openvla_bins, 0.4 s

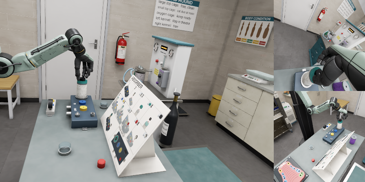R -326 -90 1149, -15 93 33, 31 -27 91, 50, tips 18 20 149, 30 88 150, 8 88 150, -13 49 80. Base. Camera 524, 15 -93 -33

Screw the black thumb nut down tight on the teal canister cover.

137 134 115 128 128 128 98 127 128 128 128 128 128 128 128 128 128 128 128 128 128 128
